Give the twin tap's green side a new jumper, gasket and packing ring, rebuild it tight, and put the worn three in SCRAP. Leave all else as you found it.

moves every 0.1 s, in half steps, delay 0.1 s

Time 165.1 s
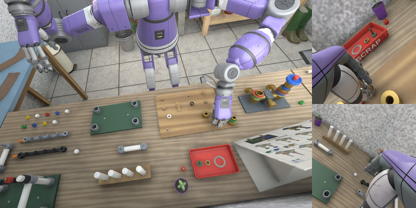C558 R396588361500600500514500401096t515488623i521606624m504606625r487607622e372600423 L553659323500600498504502600010t515467625i524443626m507440626r490460566e608585396

Lt501495498i499505498m499507498r500500497
hold
L500490500m500505498r500500497
L499470502m500504499r500500497
L505444504t500494498r500500497e510468513
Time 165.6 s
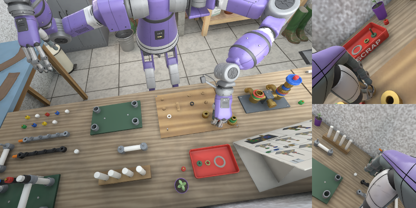C558 R396588361500600500514500401096t515488623i521606624m504606625r487607622e372600423 L553658323500600498504502600008t515467624i524445625m506442625r490460563e608584396

L512422507r500500497e515458521
L533416515e528458544
L559426531e538470570
L583442540t500493498m500504498r500499499e544482589
L597458548500500500500t500492498i499504499m500505498r500499499e544494604
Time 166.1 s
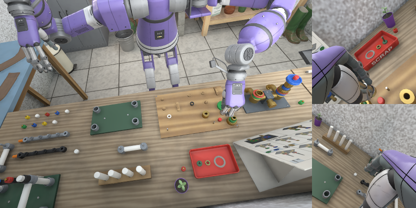C558 R396588361501600500514500401096t515488623i521606624m504606625r487607622e372600423 L562640327500600498504502600008t515466624i524445625m506442626r490460559e613576404

L603468551r500499498e538502608
L604468551r500499498
L603472551
L603470551r500499499
L597474548
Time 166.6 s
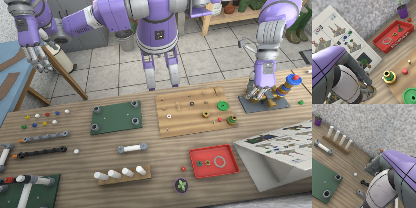C558 R396588361500600500514500401096t515488623i521606624m504606625r487607622e372600423 L588632340499600497504503600007t515466624i524446625m506442626r490458557e621577431

L588478544
L568494534
L541516521
L522526509
hold
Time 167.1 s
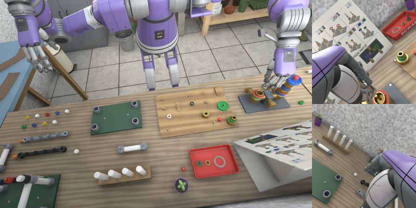C558 R396588361500600500514500401096t515488623i521606624m504606625r487607622e372600423 L605631349500600498504503600007t515466624i524446625m506442626r490457556e621582448

L500504500
hold
hold
L498508499
L497518497
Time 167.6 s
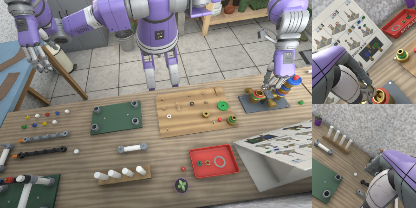C558 R396588361500600500514500401096t515488623i521606624m504606625r487607622e372600423 L605632349500600498504502600007t515466624i524446625m506442626r490457556e621582448

L497526497
L498528499
L500530500
L500530500
L500530500
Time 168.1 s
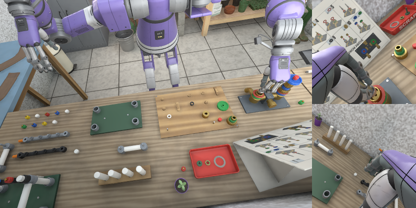C558 R396588361500600500514500401096t515488623i521606624m504606625r487607622e372600422 L605639349500600498504502600007t515466624i524446625m506442626r490457556e622582447

L500526500
L500516500
hold
hold
Lt500494498i499502499m500504498
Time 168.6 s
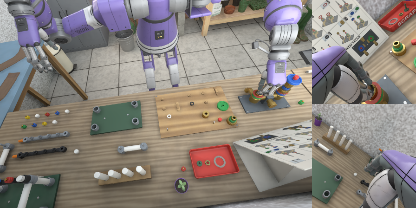C558 R396588361500600500514500401096t515488623i521606624m504606625r487607622e372600423 L605643349500600498504502600007t515466624i524446625m506442626r490457556e622582446

Lt500498500i500501500m500501500
Lt500501500i500499500m500499500
L500496500t500501500i500499500m500498500
L500480500t500502500i500498500m500498500
L500460500t500502500i500497500m500497500
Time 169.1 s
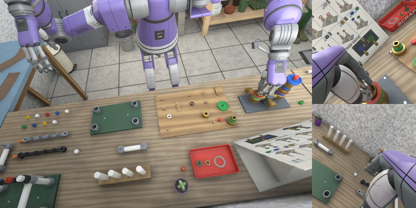C558 R396588361500600500514500401096t515488623i521606624m504606625r487607622e372600423 L605643349500600498504502600011t515468624i524444626m506441626r490457556e622582446

L500442500t500505500i500493500m500494500r500501501
L500436500t500510500i500486500m500489500r500501505
L500432500t500514500i500483500m500486499r500502506
L498434499t500516500i500483500m500485499r500502506
L486438488t500510500r500501505
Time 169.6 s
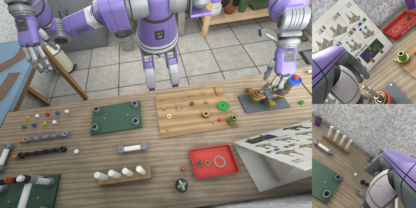C558 R396588361500600500514500401096t515488623i521606624m504606625r487607622e372600423 L605628349500600497504503600039t515481624i524427626m506427625r490459562e621581448

L468454474t500504500
L445494456
L431536446503500499500e501480429
L423562440e496478414
L420566437e488480407
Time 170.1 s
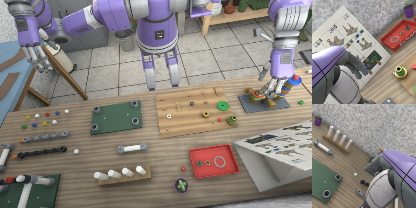C558 R396588361500600500514500401096t515488623i521606624m504606625r487607622e372600423 L593625340500600499504501600053t515488624i524420626m506419625r490460566e622578437

L425564439502500501500
L428562443
L441572454
L459578468
L478578485
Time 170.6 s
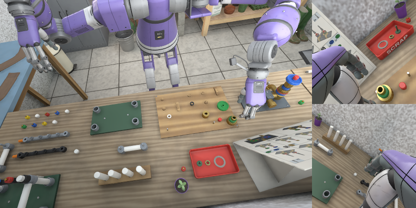C558 R396588361500600500514500401096t515488623i521606624m504606625r487607622e372600422 L575643326500600500504500600053t515488624i524420626m506419625r490460566e617576414

L493570495
L500564500
L500558500e493518486
L500544500
L500532500
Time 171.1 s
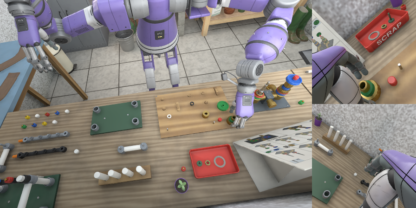C558 R396588361500600500514500401096t515488623i521606624m504606625r487607622e372600422 L574659324500600500504500600053t515488624i524420626m506419625r490460566e614582407

hold
L500504500
hold
hold
Lt500493500i499506500m500505500
Lt500488500i499511500m500511500
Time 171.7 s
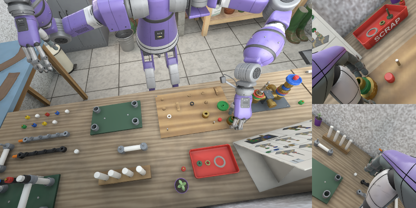C558 R396588361500600500514500401096t515488623i521606624m504606625r487607622e372600423 L574662325500600500504500600053t515487624i524420626m506419625r490460566e614584406

Lt500495500i500502500m500501500
Lt501490498i500504499m500503499r500500498
Lt501486497i499506498m500505498r500500497
Lt501484496i499508498m500508498r500500497
Lt501485497i499508499m500508499r500500497
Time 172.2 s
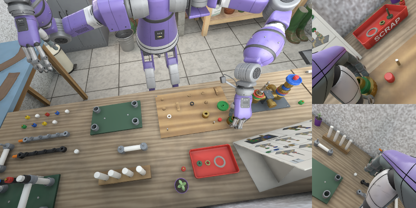C558 R396588361500600500514500401096t515488623i521606624m504606625r487607622e372600423 L574663325500600500504500600036t515477624i524427625m506425625r490460563e614584406

Lt501485497i499508499r500500497
L500488500m500508498r500500497
L502468501500496500500r500499497
L509444506500480500500
L520424515500456500500
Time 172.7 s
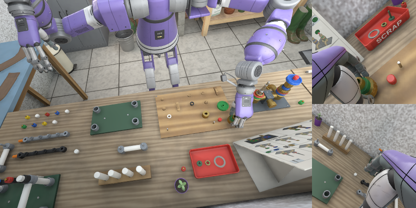C558 R396588361500600500514500401096t515488623i521606624m504606625r487607622e372600423 L574659325500600500502500600035t515477624i523428625m507426625r490459559e614583407

L531418524500428500500r500499498e505476513
L540422529500404500500e500472500
L547428534500390500500e492474484
L548432537501388498500r500499499e484474470
L548432537503386499500e482476465
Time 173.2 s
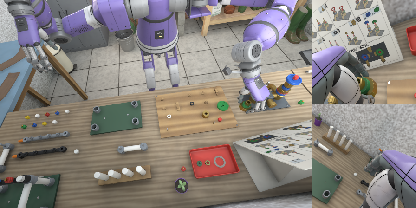C558 R396588361500600500514500401096t515488623i521606624m504606625r487607622e372600423 L583640332499600499434500575035t515477624i523428625m507426625r490458556e615577409

L548432537503388499500e480478464
L546432536503388499500e478468465
L546434536501388498500e476446469
Re500500500 L546432536501388498500e470424477
L549432538503386499500e469416485
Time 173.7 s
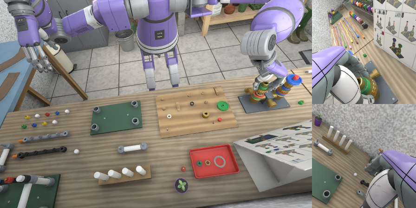C558 R396588361500600500514500401096t515488623i521606624m504606625r487607622e372600423 L595623341500600499401500487035t515477624i523428625m507426625r490457556e610569401

L548444535502388501500e472432489
L545472533500396500500e480456492
L531508524501424498500e490486494
L517532511503460499500
L505540504
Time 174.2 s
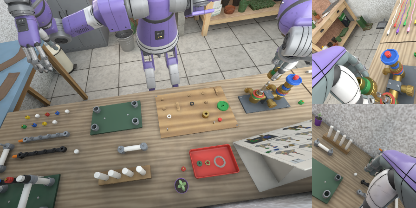C558 R396588361500600500514500401096t515488623i521606624m504606625r487607622e372600423 L605616349500600500442500418035t515477624i523428625m507426625r490457556e605556399

L500536500
L500522500
L500508500
hold
hold
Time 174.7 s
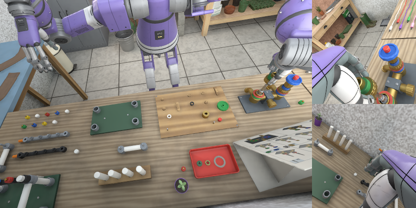C558 R396588361500600500514500401096t515488623i521606624m504606625r487607622e372600423 L605623349500600500444500417035t515477624i523428625m507426625r490457556e605559398

hold
L501510498
L501522498
L501536498
L501540498
L500540500
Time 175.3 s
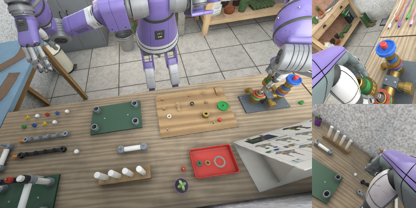C558 R396588361500600500514500401096t515488623i521606624m504606625r487607622e372600423 L605628349500600501444501417035t515477624i523428625m507426625r490457556e605561397

L500534500
L500520500
L500506500498500499500
hold
hold
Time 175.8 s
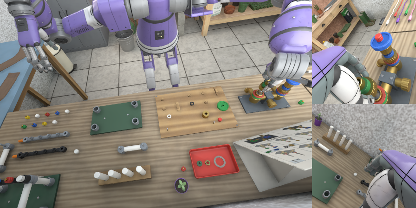C558 R396588361500600500514500401096t515488623i521606624m504606625r487607622e372600423 L605634348500600500444500417035t515477624i523428625m507426625r490457556e606564396

L500506500
L500514500e497500497
L500520500e498504495
L500522500e498506495
L500526500
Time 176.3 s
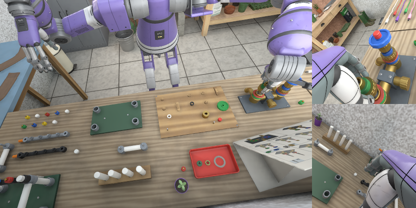C558 R396588361500600500514500401096t515488623i521606624m504606625r487607622e372600423 L605637348500600500444500417035t515477624i523428625m507426625r490457556e605564395

L500530500
L500526500
L500520500500504500500
L498512499500524500500
L498504499500548500500
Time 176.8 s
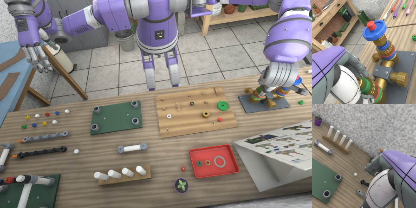C558 R396588361500600500514500401096t515488623i521606624m504606625r487607622e372600423 L606644348500600500442500419035t515477624i523428625m506426625r490457556e605567394

L497500501500578500500
L497500501500600500500e535504551
L497500501500612500500e546518568
L497502503500612500500e550532583
Re501500498 L497500503500614500500e550544600
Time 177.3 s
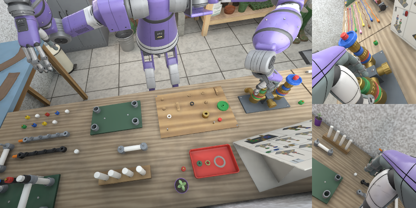C558 R396588361500600500514500401096t515488623i521606624m504606625r487607622e372600423 L605644349500600500402500483035t515477624i523428625m506426625r490457556e612568404

L498500504500614500500
L500500504500610500500
L498502504500612500500
L500502504500610500500
L502502505499610502500
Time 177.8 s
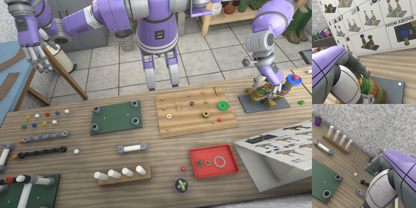C558 R396588361501600500514500401096t515488623i521606624m504606625r487607622e372600422 L604644349500600500431500573035t516477624i523428625m506426625r490457556e621577430

L503502503499602502500
L503502503499590502500
L503502503502584501500
L504502502502580501500
L504502502501580503500t499486496
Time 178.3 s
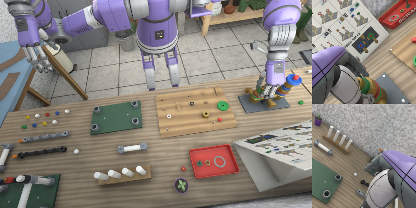C558 R396588361500600500514500401096t515488623i521606624m504606625r487607622e372600422 L604644350501600501508499600035t516476624i523427625m506426625r490457556e622582446

L506502502501584503500
L506502502499586502500
L504502500500592500500
L504500500502598501500
L505500498502606501500e488480398
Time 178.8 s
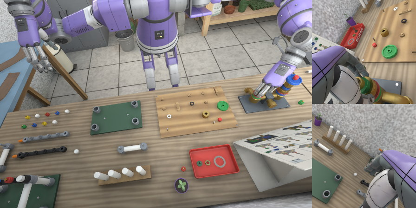C558 R396588361500600500514500401096t515488623i521606624m504606625r487607622e372600422 L605644350501600500575500566035t516476624i523427625m506425625r490457556e622580438

L505500498502612501500
L503500497502614501500
L503500497502614501500e460496386
L502500494503616499500
L502500494501616498500
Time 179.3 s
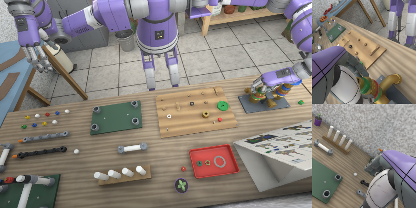C558 R396588361500600500514500401096t515488623i521606624m504606625r487607622e372600422 L606644350499600499599500486035t515476624i523427625m506425625r490457556e616578411

L500500496501614498500e453494418
L500500496501612498500
L500500496503608497500
L500500496503572497500
L499500497501532498500
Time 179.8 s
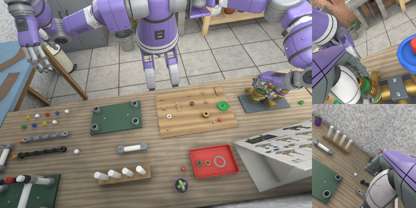C558 R396588361500600500514500401096t515488623i521606624m504606625r487607622e372600422 L606644349500600500535500406035t515476624i523427625m506425625r490457556e606577394

hold
hold
Lt499489498i500506499m500507499
L498500499500490500500t500496499i500502499m500503499
L498500499500452500500t500501500i500499500m500499500e506502507
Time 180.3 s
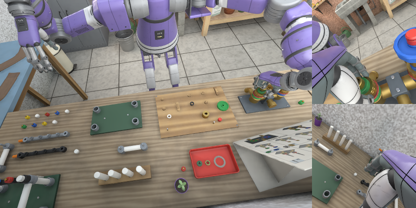C558 R396588361500600500514500401096t515488623i521606624m504606625r487607622e372600422 L606644349500600500529500404035t515477624i524427625m506425625r490457556e606576393

L500500500500410500500t500501500
L500500500500388500500t500501500i499498500m500498500
L499500502500382500500t500502500i499498500m500498500e542506567
L499500502499384502500t500503500
L500500504499380502500t500502500i500499500e549494598
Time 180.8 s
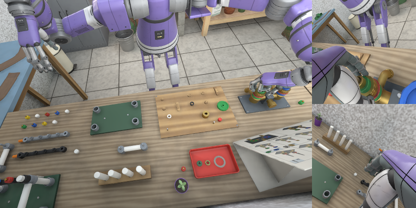C558 R396588361500600500514500401096t515488623i521606624m504606625r487607622e372600422 L606644349501600500590499456041t515479624i523424625m507422625r490457556e611578401

L500500504499380502500m500501500
L498500504500384500500t500502500r500501503
L498498504498382499500r500501504
L497500503498386499500r500502506
L497500501497394501500t501502501r500501505
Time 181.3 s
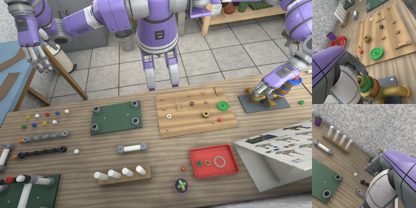C558 R396588361500600500514500401096t515488623i521606624m504606625r487607622e372600422 L606644350501600501583499556044t514482624i523423625m507423625r490458559e621578428

L497500501497408501500r500501504
L498500499498414499500r500501503
L496500498500416500500
L496498498499418502500r500500502
L498500499499416502500
